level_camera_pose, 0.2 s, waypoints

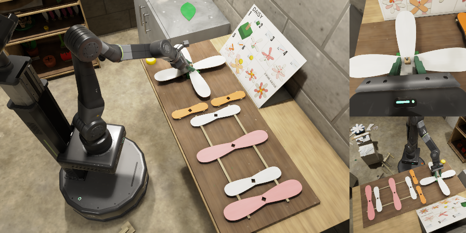R 86 991 977, 64 73 25, 36 0 -93, 35. Base. Camera 1873, 0 83 56, 100 -1 0
R522748494564573525536500407035 B500500500

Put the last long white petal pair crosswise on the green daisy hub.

R522748494564573525536500407048
